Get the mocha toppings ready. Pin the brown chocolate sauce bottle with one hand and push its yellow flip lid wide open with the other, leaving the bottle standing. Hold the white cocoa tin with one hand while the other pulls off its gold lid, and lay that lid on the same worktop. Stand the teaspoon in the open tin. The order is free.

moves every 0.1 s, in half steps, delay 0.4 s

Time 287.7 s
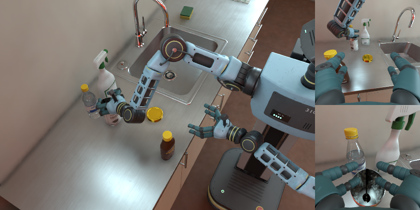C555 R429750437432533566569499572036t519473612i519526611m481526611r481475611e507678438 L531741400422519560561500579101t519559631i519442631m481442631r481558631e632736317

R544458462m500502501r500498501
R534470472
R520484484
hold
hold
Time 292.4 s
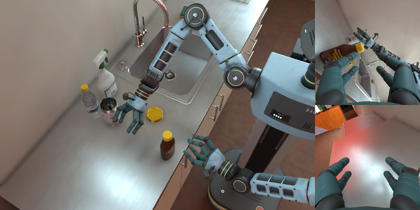C555 R455753403449553432430521569080t519452631i519548631m481548631r481452631e531674474 L520741370424500565520405523043t519530631i519471631m481470631r481530631e626704314

R616518522478470524500 L481498495518498489500
R620512525476474525500 L480500503513498494500
R619502528474478525500e506510509 L478500514508498497500e483520517
R613494529474482525500e513518514 L479500518e486526515
R592490524477486520500e503514508 L483500519
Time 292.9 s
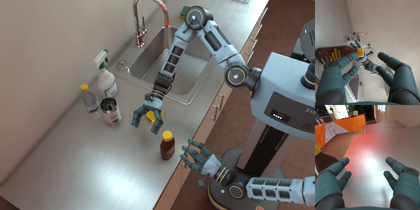C555 R476761405463536414411514544080t519452631i519548631m481548631r481452631e534680479 L516741366423496564508400503043t519530631i519471631m481470631r481530631e623705316

R566490519482490513500e494508501 L488500514
R539494511e487502494
R517498505496496503500e489500494
hold
hold
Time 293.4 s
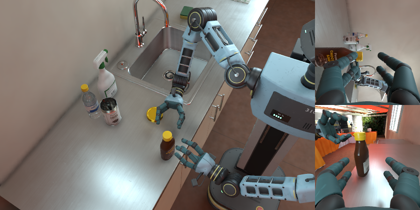C555 R501761411472512405404502528080t519452631i519548631m481548631r481452631e538683482 L510741368422494563504400496043t519530631i519471631m481470631r481530631e620709320

hold
hold
hold
R503500493500506500500t500501500i500497500m500497500r500503500
R505500483498512500500t500508500i500487500m500487500r500513500
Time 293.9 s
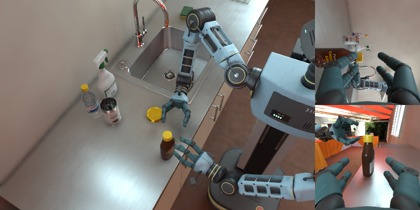C555 R506760412475507404403500525080t519452631i519548631m481548631r481452631e536683482 L509741369422494562504400496043t519530631i519471631m481470631r481530631e619709320

R507502468496522503500t500502500i500495500m500495500r500505500
R506502456494530503500t500511499i500484499m500484499r500516499e495530509
R507504446492534503500t500499500i500504500m500504500r500496500e483542505
R506504442492536503500t500500499i500501500m500502500r500499500e464550494
R500506441494536503500t500499500i500505500r500495500e453554486
R492506443498532500500t500505500i500498500m500498500r500502500e444552473
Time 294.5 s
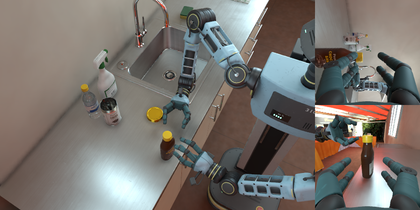C555 R506761409468506405405500532068t519457631i519541631m481540631r481459631e537685483 L509741369422494562504400496043t519530631i519471631m481470631r481530631e619709320

R484504446500526500500i500492499m500492499r500508499e443544467
R481502449502518500500i500497500m500497500r500503500e449534464
R478500455500512500500t500507499i500490499m500490499r500510499e453522464
R479500463500508500500t500501500i500501500m500501500r500499500e462516468
R483500475t500499500i500502500r500498500e473510476
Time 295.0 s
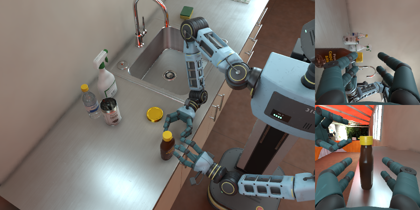C555 R505762397444500417417500556065t519459631i519540631m481540631r481460631e529696481 L509741369422494562504400496043t519530631i519471631m481470631r481530631e619709320

R489498484e483504483
R494500491e488500488
Re490496492
hold
hold
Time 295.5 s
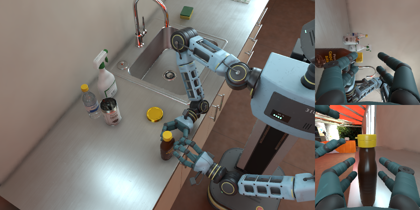C555 R500762387436501423423500564054t519464631i519534631m481535631r481466631e519702474 L509741369422494562504400496043t519530631i519471631m481470631r481530631e619709320

hold
Rt500506500i500494500m500494500r500506500 L494504509
Rt500512500i500488500m500488500r500512500 L485506517e485520519
Rt500512500i500488500m500488500r500512500 L478506522e484526523
Rt500512500i500488500m500488500r500512500 L479504522e484522523
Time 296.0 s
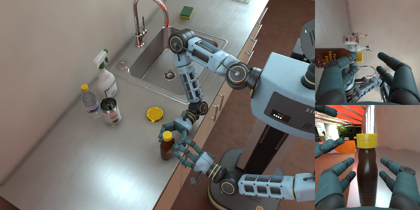C555 R498763386436501423423500564057t519463631i519537631m481536631r481463631e517702472 L509741369422494562504400496043t519530631i519471631m481470631r481530631e619709320

Rt500512500i500488500m500488500r500512500 L481500520e486514523
Rt500504499i500495499m500494499r500506499 L485498519e487512521
Rt500512496i500482494m500481494r500519494 L486498515e489514518
Rt500519492i500471488m500470488r500530488 L490498514e494516513
Rt500522492i500469487m500467487r500533487 L492496512e492508514
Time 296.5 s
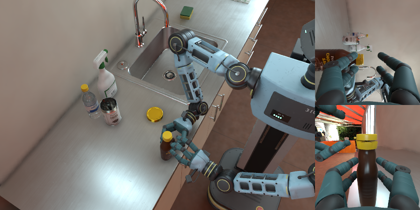C555 R498763386436501423423500564036t519474631i519526631m481529631r481471632e517702471 L506742372422494563504400496043t519530631i519471631m481470631r481530631e617713324

Rt500520493m500470488r500530488 L492494512e489502516
L494494511e492498514
L495490509e494498509
L495486509m500499501
L494482511m500499501
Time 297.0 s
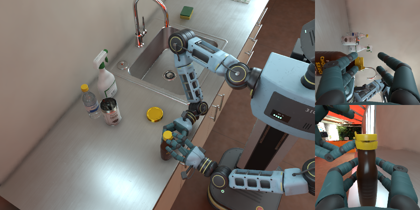C555 R499763386436501423423500564025t518478630i519520630m481524631r481475631e517702471 L502742375422494562504400496043t519530631i519471631m481470631r481530631e614715327

L494480513
R502498502 L494476513m500502501
L493474516m500506501
L492472522m500511501
Rt501516494 L491472520m500515501
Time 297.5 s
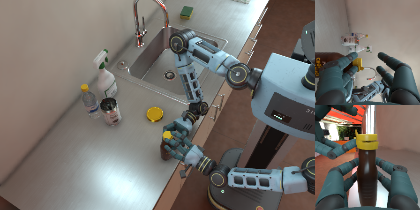C555 R499763386436501423423500564024t518480630i519520630m481523631r481476631e518702472 L501740376422495563504400497043t519530631i519471631m481467631r481530631e613714328

L494474513m500517500
L496474511502496502500m500519499
R504500499 L494474513502494502500t500503500i500497500m500518499r500503500
L493472519504492501500m500520498
L491470520504490501500t500505500i500494500m500520498r500505500
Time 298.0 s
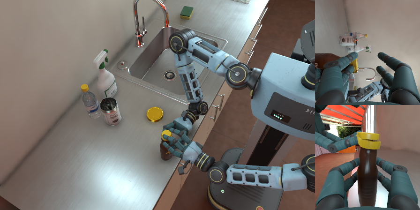C555 R498763386436500423423500564023t518481630i519520631m481523631r481477630e518701472 L499736378422496563503400498043t519530631i519471631m481460632r481530631e613711329

L492470522504488501500m500523498
L490472526504486501500t500505500i500494500m500522498r500506500
Rr500528489 L492476526504484501500m500525498
L496480523504484499500t500505500i500494500m500523498r500506500
L499490514502484500500m500494500
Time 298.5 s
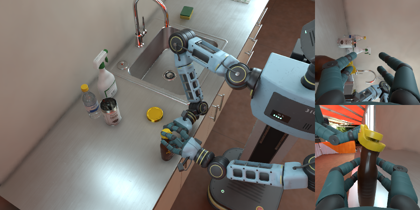C555 R498762386436500423423501564022t519482629i519521631m481523631r481477630e518702472 L498733378419498559503400499049t519533631i519468631m481455632r481532631e613710329

L500494510500484498500t500504500i500496500m500484501r500504500
L498496513500488498500t500504500i500496500m500482501r500504500
L498496511500490498500m500488500
R502500502t500515494 Le500536522
L500498502
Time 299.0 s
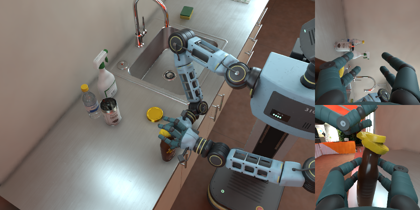C555 R498762386436500423423502564023t519483630i519522631m481522631r481477630e518702472 L495729383413498549502400499063t519540631i519460632m481475630r481539631e614717328

Le496488499
hold
Le498490498
Rt499514494 Lt500503500i500497499m500496500r500504499
Rm500473488 L501498504500498500500e495496505
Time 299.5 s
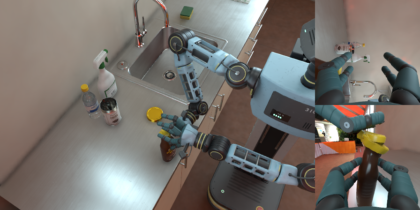C555 R498762386436500423423501564022t519483630i519522631m481522631r481477630e517702471 L494728385410499543501400500070t519544631i519457632m481457631r481543631e615730333

L501500506498496498500t500505500i500494500m500494500r500506500e495502509
Li500496500m500496500r500504500e497502507
L502498502500498500500t500505500i500494500m500494500r500505500
Rr500529488 L502500502r500504500
L500500502m500494500
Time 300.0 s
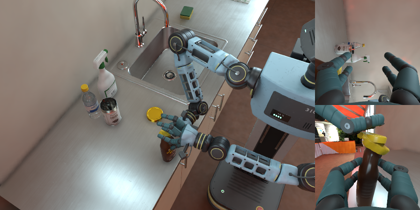C555 R498762386436500423423501564022t519484630i519521630m481521631r481477631e517702472 L494728385410499543501400499074t519546631i519455631m481455631r481545631e615729332

Lm500495500
Lt500501500m500494500
Lt500503500i500498500m500492499r500502500
hold
Li500498500m500492498
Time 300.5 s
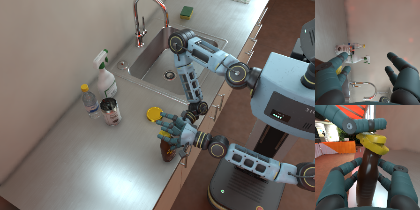C555 R498762386436500423423501564021t519484630i519521630m481521631r481476631e517702472 L493728385409500542500400500086t519551631i519449631m481450631r481551631e615730333

L504502499m500492498
hold
Lm500492498
L504502497m500491497
hold
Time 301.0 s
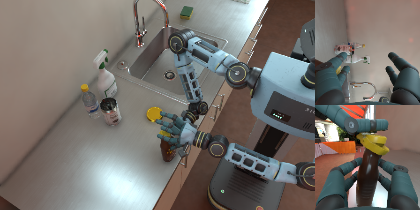C555 R498762386436500423423501564021t519484629i519521630m481521631r481476631e517702471 L493728386409500542500400499091t519554631i519447631m481448632r481553631e614730334

hold
hold
Lm500491497
Rr500530488
hold
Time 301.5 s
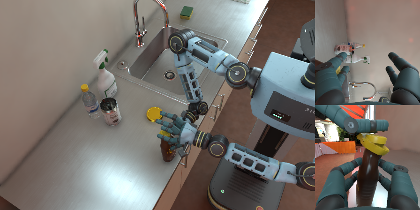C555 R498762386436500423423501564020t519484629i519521630m481521631r481476631e517702471 L493728386409500542500400499092t519554631i519446631m481447631r481553631e614730334

hold
hold
Lm500491498
Ri500472488
hold
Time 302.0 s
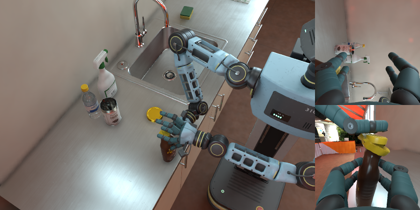C555 R498762386436500423423501564019t519485629i519520630m481521631r481476631e518702472 L493728386409500542500400499092t519554631i519446631m481446631r481553631e614730334

Lm500491498
hold
hold
hold
hold
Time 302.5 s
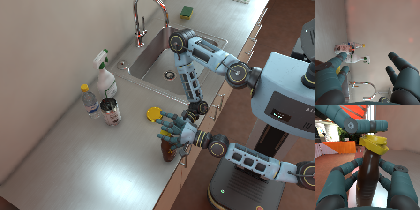C555 R499762386436500423423501564020t519485629i519521630m481521631r481476631e517702472 L493728386409500542500400499092t519554631i519446631m481446631r481553631e614730334

Ri500474489
R498504498t500515494
Lm500493497
Lm500493497
hold
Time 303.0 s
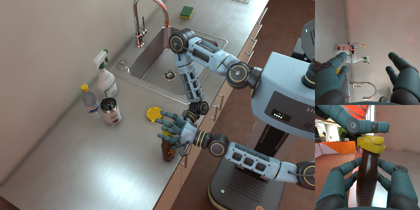C555 R499762386436499423423500564020t519483629i519519629m481520631r481475632e517702471 L493728386409500542500400499092t519554631i519446631m481444631r481553631e614730334

hold
hold
Lm500490497
Lm500489497
hold
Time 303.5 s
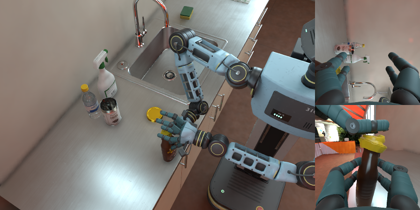C555 R499762386436500423423500564020t519483630i519519629m481520630r481475632e518701472 L493728386409500542500400499092t519554631i519446631m481448631r481553631e614730334

Lm500488497
hold
Lm500488497
Lm500488497
hold
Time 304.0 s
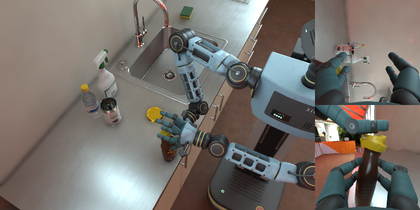C555 R499762386436500423423500564020t519484629i519520630m481520630r481475631e518701472 L493728386409500542500400499092t519554631i519446631m481448631r481553631e614730334

Lm500488497
Lm500488496
hold
Lm500488496
Lm500487496
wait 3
Lm500487496
hold
hold
Lm500486496
Lm500487496
hold
hold
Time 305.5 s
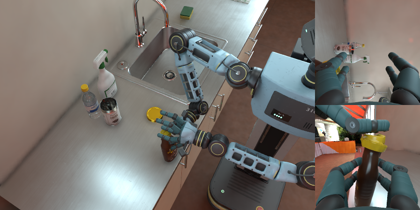C555 R499762386436500423423500564020t519484629i519520630m481520630r481475631e518701472 L493728386409500542500400499092t519554631i519446631m481446631r481553631e614730334

Lm500488496
Ri500472488
hold
hold
hold
